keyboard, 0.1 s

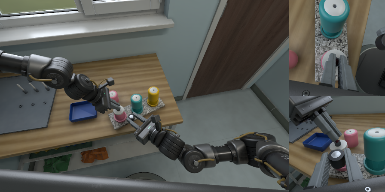R -54 553 280, -72 23 65, 67 0 74, 27. L -128 562 344, 50 86 14, 26 0 -97, 7. Base. Camera 690, 0 81 58, 100 0 0

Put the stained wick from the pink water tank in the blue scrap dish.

R> x27 L> r15 x2
